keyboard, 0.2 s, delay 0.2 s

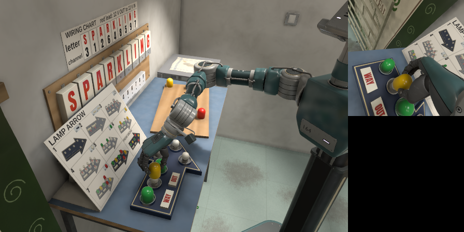R -48 651 652, 0 100 -1, -92 -1 -38, 33, tips 16 23 124, 24 71 125, 7 71 125, -10 43 56, -22 42 51. Base. Camera 758, 2 55 83, 100 -3 0

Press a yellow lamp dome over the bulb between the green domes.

> a1 f17 x15
